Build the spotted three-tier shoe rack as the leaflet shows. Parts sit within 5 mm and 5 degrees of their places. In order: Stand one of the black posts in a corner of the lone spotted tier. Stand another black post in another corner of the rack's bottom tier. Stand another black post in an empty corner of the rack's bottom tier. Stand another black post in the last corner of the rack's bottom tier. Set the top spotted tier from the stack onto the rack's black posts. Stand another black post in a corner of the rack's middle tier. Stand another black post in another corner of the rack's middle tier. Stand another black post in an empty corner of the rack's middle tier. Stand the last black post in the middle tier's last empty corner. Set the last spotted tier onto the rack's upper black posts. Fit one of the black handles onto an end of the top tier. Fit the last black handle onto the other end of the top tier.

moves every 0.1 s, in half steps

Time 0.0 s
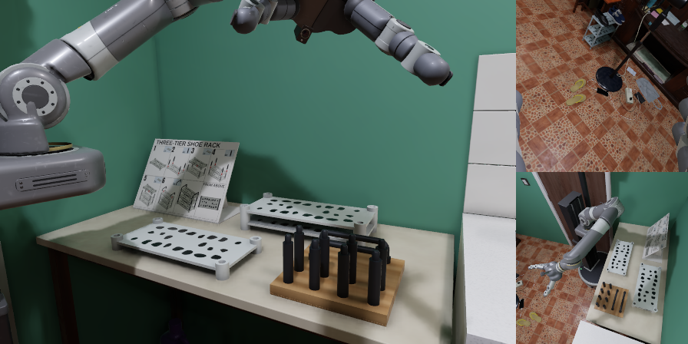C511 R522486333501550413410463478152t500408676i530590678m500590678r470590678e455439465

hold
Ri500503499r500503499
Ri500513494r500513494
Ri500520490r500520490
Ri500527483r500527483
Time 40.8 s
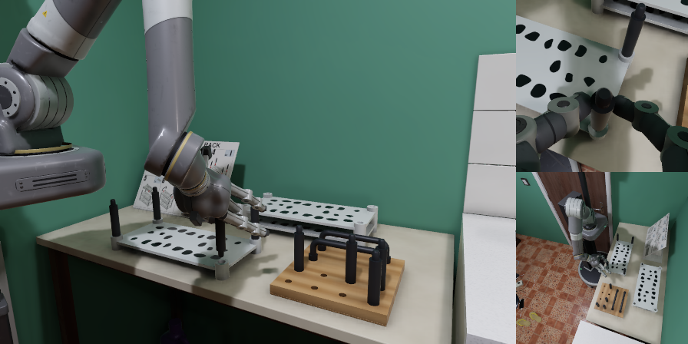C511 R477566440515565575598499482016t500479675i530595676m500519677r470605672e455426409

hold
R500510500
R497520501501500498500
R500524500
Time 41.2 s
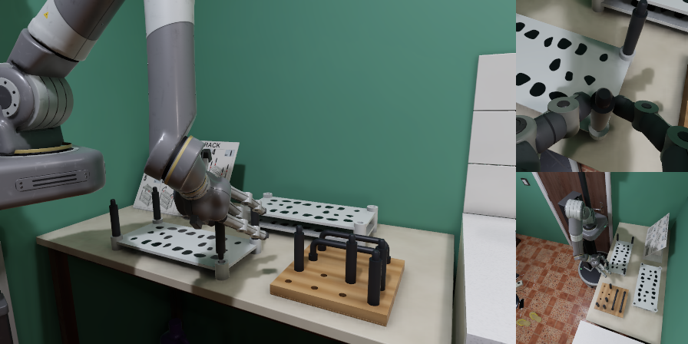C511 R477568440515565575598499482016t500479675i530595676m500519677r470605672e457428408

R500524500
R500522500
R500520500t500512496m500480492
R500512500t500504499m500493498r500501499
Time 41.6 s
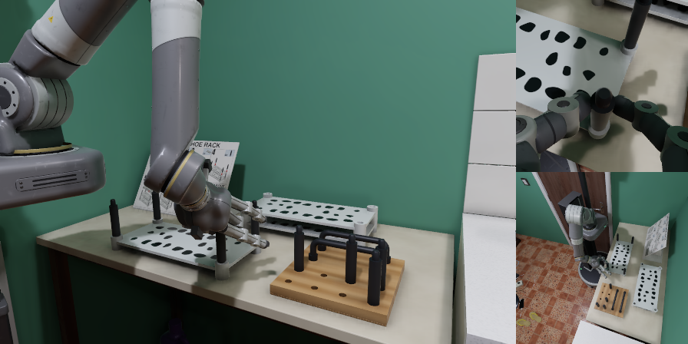C511 R477573440515564575598498482016t500479675i530595676m500519677r470605672e462432407

R500504500t500499500m500501500r500501500
Rt500498500m500502500
Rt500497500m500503500r500502499
Rt500496500m500503500r500501500
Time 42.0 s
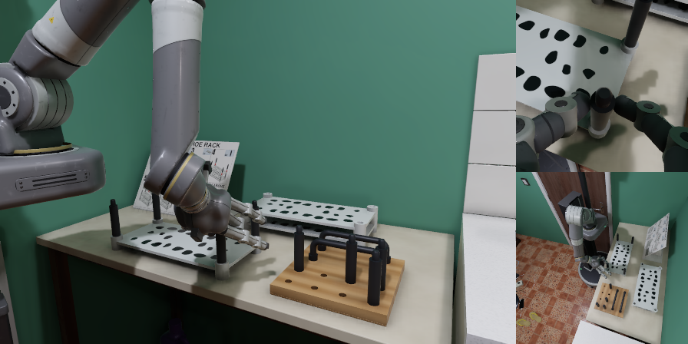C511 R477574440515564575598498482022t500476675i530595676m500521677r470605672e462433407

Rt500493500i500515492m500506500r500510493
Rt500495500i500519489
R500500500t500496500i500519489m500504500r500515489
R499498497i500515489
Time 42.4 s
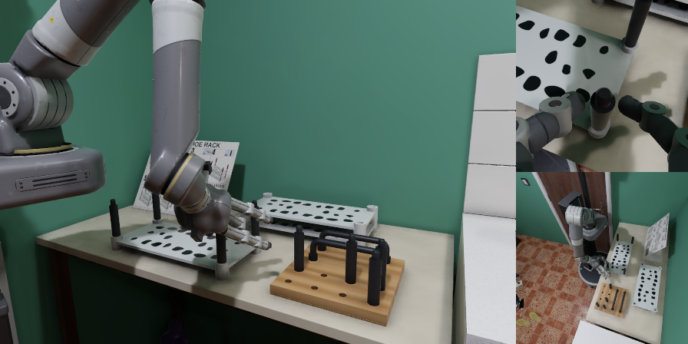C511 R477574440515564575598498482033t500471675i530612667m500527677r470612667e462433407

R498490489i500511491m500501501r500508493
R497478484i500508493r500505496
R497464486498496499500r500505496
R499454496494488498500r500508493
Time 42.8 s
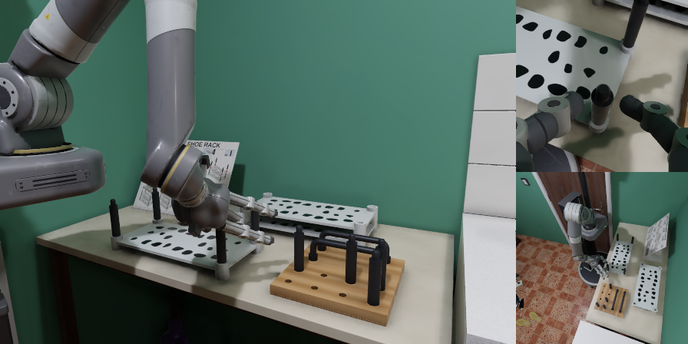C511 R476569437515565575598498483035t500470675i530623658m500528678r470619662e458428407

R507448522489480496500r500505496
R519448547484474496500r500503497
R528454563482470496500
R536464570483468494500
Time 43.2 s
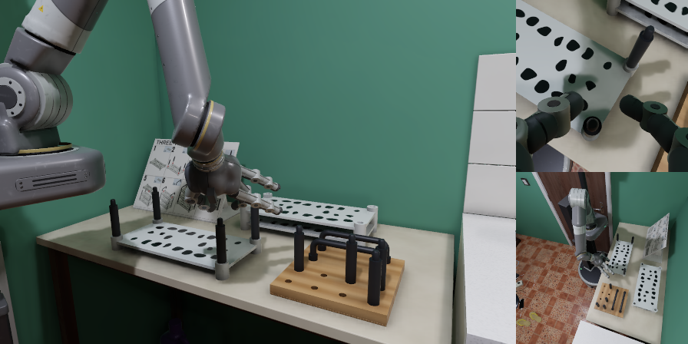C511 R480558446503572569600494502035t500470675i530624657m500528678r470624658e446417419

R542474572483468494500
R550482575484468492500
R555488577483470489500
R558494576481470489500
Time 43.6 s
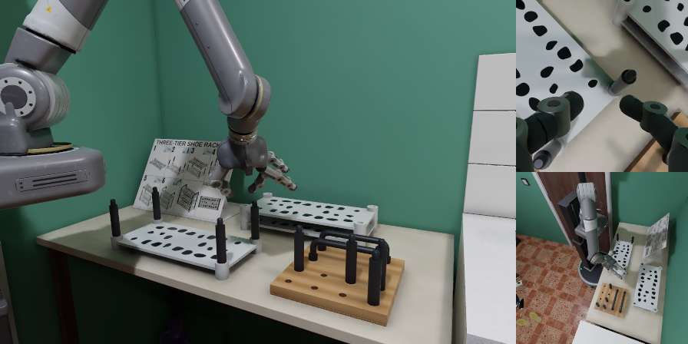C511 R491554462492581558596490527035t500469675i530624657m500528678r470624657e442416431

R562500575481470489500
R567506575481472489500
R569510574481472487500
R567512573481472487500
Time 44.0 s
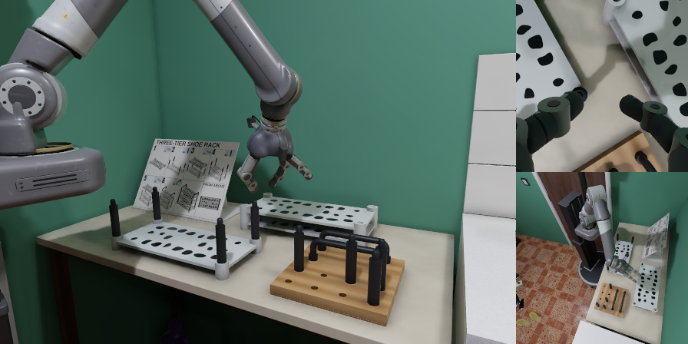C511 R503555476487589544587489547035t500469675i530624657m500528678r470624657e447421443

R568516571479472486500e521544571
R570520572480474484500t500494501m500506500e520550575
R567522573480474484500t500486501m500515500
R565524572480474484500t500478500m500522499
